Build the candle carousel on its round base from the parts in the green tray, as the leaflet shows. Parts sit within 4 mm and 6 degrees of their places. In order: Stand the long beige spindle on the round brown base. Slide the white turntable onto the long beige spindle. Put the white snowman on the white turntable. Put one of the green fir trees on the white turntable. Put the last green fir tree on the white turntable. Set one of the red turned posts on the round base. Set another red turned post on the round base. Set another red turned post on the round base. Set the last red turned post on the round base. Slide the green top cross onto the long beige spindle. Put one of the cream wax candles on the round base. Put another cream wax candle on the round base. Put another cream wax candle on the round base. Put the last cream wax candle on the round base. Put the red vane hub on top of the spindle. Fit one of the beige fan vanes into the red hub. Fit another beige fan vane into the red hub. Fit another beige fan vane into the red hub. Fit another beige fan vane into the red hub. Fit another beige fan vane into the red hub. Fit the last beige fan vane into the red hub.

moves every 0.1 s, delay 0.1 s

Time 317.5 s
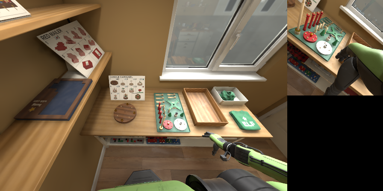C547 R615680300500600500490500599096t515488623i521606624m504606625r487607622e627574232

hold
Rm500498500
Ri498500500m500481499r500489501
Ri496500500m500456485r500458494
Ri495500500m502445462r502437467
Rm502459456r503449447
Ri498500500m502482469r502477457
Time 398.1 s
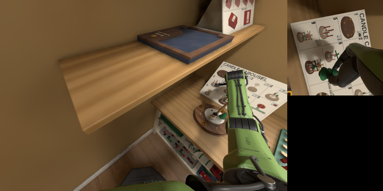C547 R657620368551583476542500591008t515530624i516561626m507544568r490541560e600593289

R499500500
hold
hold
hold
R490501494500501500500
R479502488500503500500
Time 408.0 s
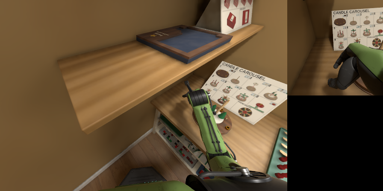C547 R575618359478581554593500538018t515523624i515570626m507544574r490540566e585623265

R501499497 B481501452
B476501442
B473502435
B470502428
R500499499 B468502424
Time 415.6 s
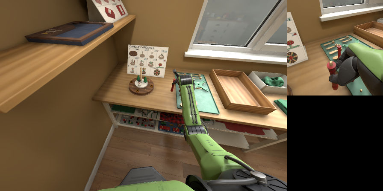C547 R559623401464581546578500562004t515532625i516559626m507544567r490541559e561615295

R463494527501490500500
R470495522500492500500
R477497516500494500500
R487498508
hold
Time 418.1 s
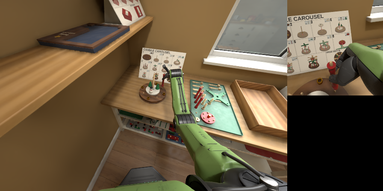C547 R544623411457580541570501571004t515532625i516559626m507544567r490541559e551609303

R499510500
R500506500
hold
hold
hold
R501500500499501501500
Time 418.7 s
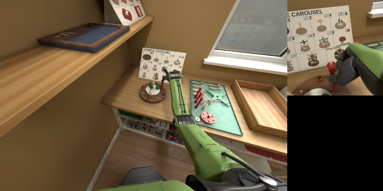C547 R544626411457580541570501571004t515532625i516559626m507544567r490541559e551610302

R501501500t502507498
R500502500
R500504500
R500505500
R500505500
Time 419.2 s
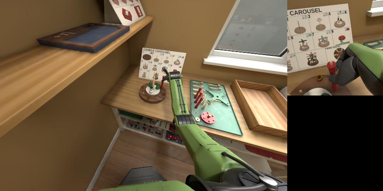C547 R544627411456580541571502571004t516533625i516559626m507544567r490541559e551610302

hold
hold
hold
R500497500
R500493500t499506498
R500493500
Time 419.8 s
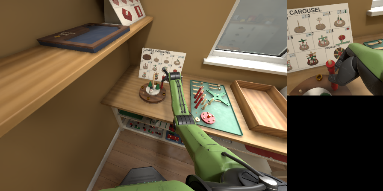C547 R544627411456580541571503571004t517533624i516559626m507544567r490541559e551610302

R500496500
hold
hold
R500502499502500500500
R500503498504499500500
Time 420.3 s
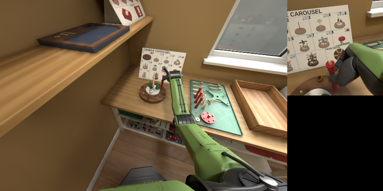C547 R544626411456580541571502571004t516533624i516559626m507544567r490541559e551610302

R500503498504499499500
hold
R500500500500500500500
hold
hold
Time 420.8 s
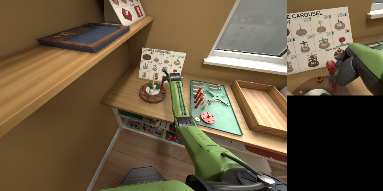C547 R544627411457579544570499571004t516533624i516559626m507544567r490541559e551611301

R500501500
R500502500
R500504500
R500506500
hold
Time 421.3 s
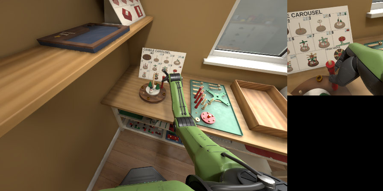C547 R545628411457579544570499571004t516533624i516559626m507544567r490541559e551612300

hold
R499500500
hold
R500501500
R500504500t499506498
R500507499500500501500
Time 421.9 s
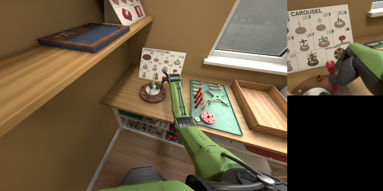C547 R544630411456579544570499571004t515533624i516559626m507544567r490541559e551612300

hold
R500501500
hold
R500500500500500500500
Rt500505499i501495499
Rt500502500i500498500
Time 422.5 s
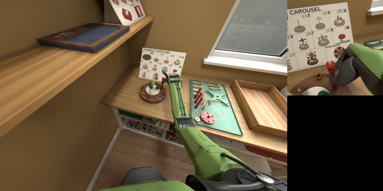C547 R544631411456578544571500571004t515533624i516559626m507544567r490541559e551612300

Rt500499500i500501500
Rt500498500i500502500
Rt500496500i500503500
Rt500496500i499504500
Rt500493500i499509499m500499503r500499503
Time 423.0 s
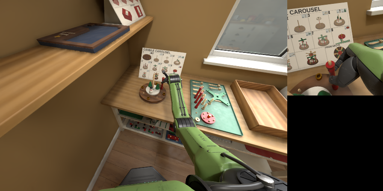C547 R544631411456578544571500571009t514529624i516562626m507544567r490541559e551612300

Rt501495500m500498504r500499505
Rm500498504r500499505
Ri500502500m499499503
R500498500r500500502
R500492500m500501502
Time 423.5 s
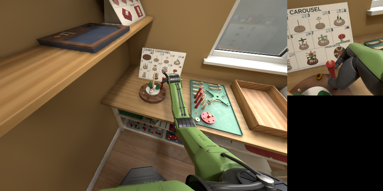C547 R544631411456578544571500571017t515524624i515570625m506542572r490540565e551612300

R501484499
R506474495499502499500
R514469489498503499500m500501501
R527477479496507499500m499501501
R538491471495510498500
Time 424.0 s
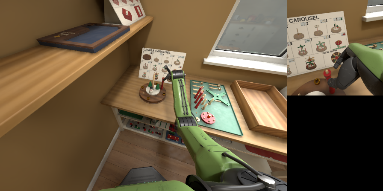C547 R551619406460580544574501567018t515524624i515570625m506543573r490540566e556611300

R543500467495511498500
R543502466495512498500m500500501
R543502466494513499500
R543502466494514498500
R544503466495515498500
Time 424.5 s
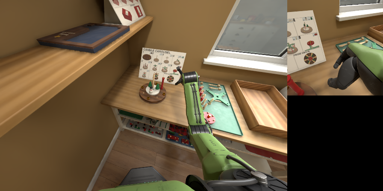C547 R574619389472585544587503548018t515524624i515570625m506543574r490540566e571616291

R544503465495516498500
R544503466495517498500
R544502466495517497500
R543503466495518497500
R541502468496518497500
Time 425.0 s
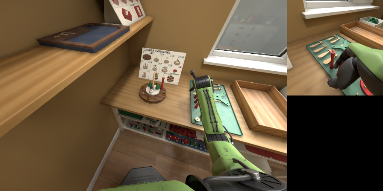C547 R597621371489590543598502520018t515524624i515570625m506543574r490540566e587614281

R534502473497516498500
R526501480497512498500
R515501489498507499500
R505500496
hold
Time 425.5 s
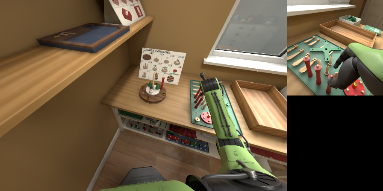C547 R609622362499591541600500501018t515524624i515570625m506543574r490540566e594612276

hold
R499511501500497500500
R498522503500495500500
R498527502500495500500
R499523501500496500500
R500514500
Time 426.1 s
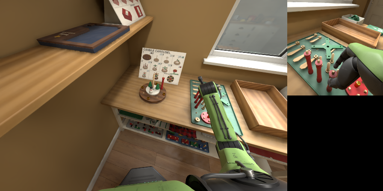C547 R608630363497591540600500507018t515524624i515570625m506543574r490540566e593615272

R500505500
hold
hold
R499507500500499500500
R499514500500497500500t500504500i500497500
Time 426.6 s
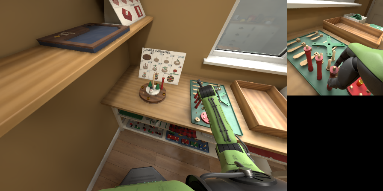C547 R608633363497591541600500508018t515524624i515570625m506543574r490540566e593615271

R499512500t500505500i500496500
Ri500496500
Rt500504500i500496500
Rt500504500i500496500
Ri500496500
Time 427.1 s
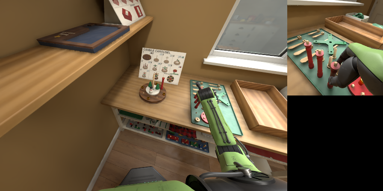C547 R608637363496591540599500511010t515529624i515565625m506543574r490540566e593616270

Rt500504500i500495500
Rt499504500i500495500
Ri500495500
Rt500502499i500498499
Rt501505498i501495498m500500497r500500498
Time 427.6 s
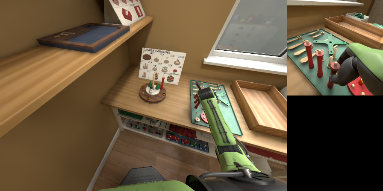C547 R608637363496591540599500511004t515533625i515561626m506543574r490540566e593616270

Rr500500497
Rt501507499i501494499m500500497
Rm500500497r500500497
Rm500500497r500500497
Ri501494498m500500497
